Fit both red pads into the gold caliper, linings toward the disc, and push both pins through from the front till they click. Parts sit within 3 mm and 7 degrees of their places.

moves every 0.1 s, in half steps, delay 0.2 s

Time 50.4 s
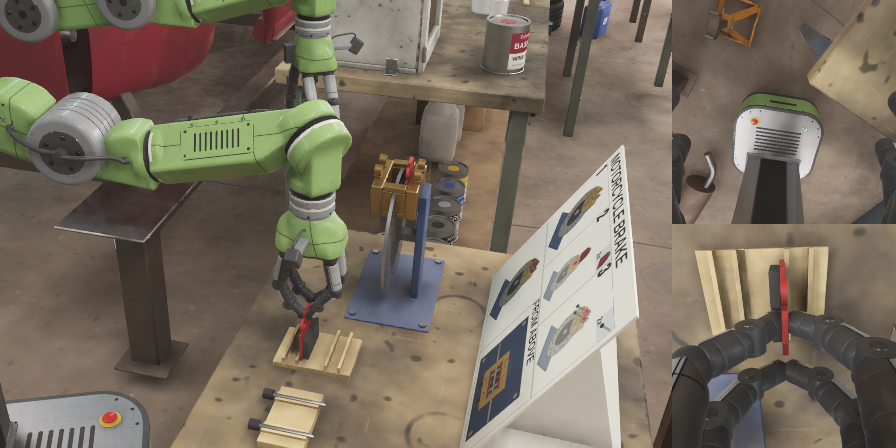C530 R495659467500600500403500526000t519494646i518508646m482506646r482496646e418602478 L494631566500600500532500405126t518574647i518426647m482426647r482574647e418582574

R510440506502500499500
R515436508504500500500
R525420510506500499500
R535402512508500498500
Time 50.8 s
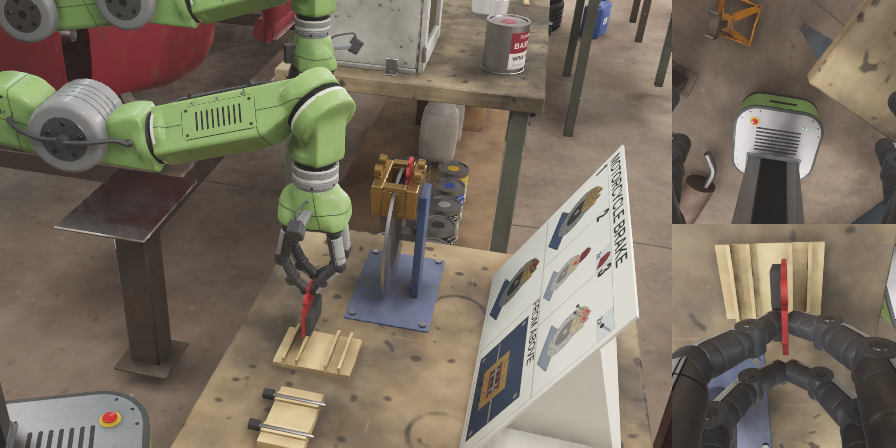C530 R496648468500600500403500526000t519494646i518508646m482506646r482496646e420597478 L494631566500600500532500405126t518574647i518426647m482426647r482574647e418582574

R543390514510500497500
R546386515512500496500
R546386520512500496500
R546388526512500496500
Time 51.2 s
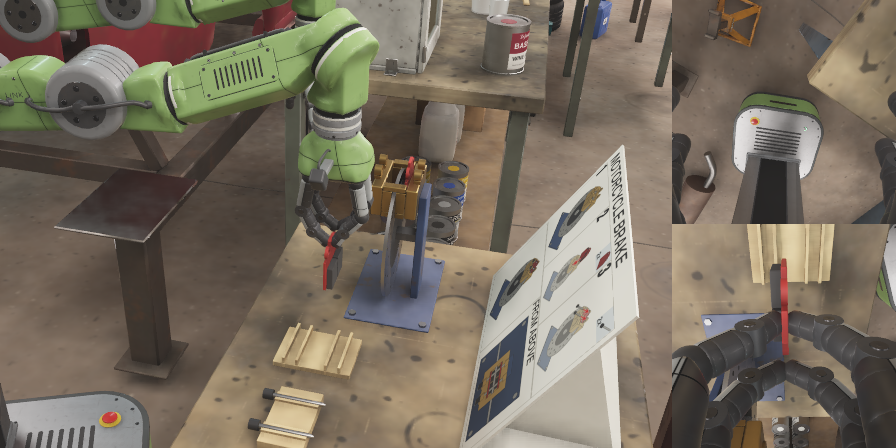C530 R505625471502600508403500526000t519494646i518508646m482506646r482496646e431580476 L494631566500600500532500405126t518574647i518426647m482426647r482574647e418582574

R544406543511500495500
R537428562509500496500
R530454579509500496500
R527474590509500496500
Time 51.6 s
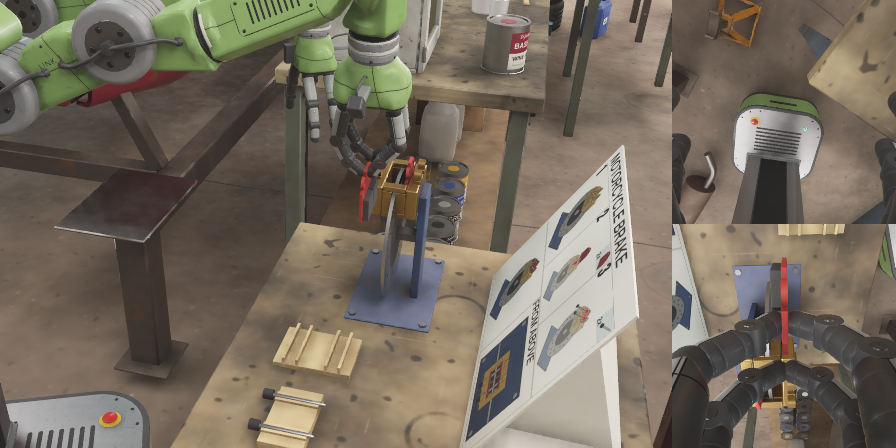C530 R516604478504599516403500526000t519494646i518508646m482506646r482496646e440564477 L494631566500600501532501405126t518574647i518426647m482426647r482574647e417582574

R523488591507500496500
R520492586505500497500
R513506567
R507518546
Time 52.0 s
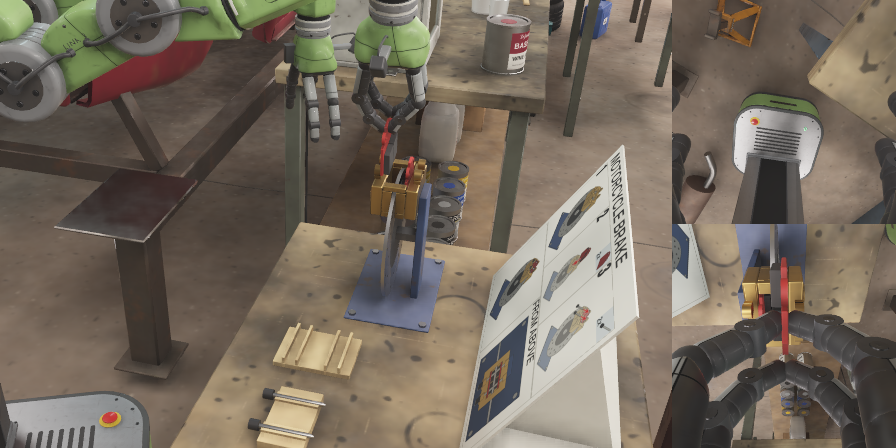C530 R522599497506598521403500526000t519494646i518508646m482506646r482496646e445560484 L494631567500600500532500405126t518574647i518426647m482426647r482574647e417582574

R502526521
R498526505
R497518499
hold
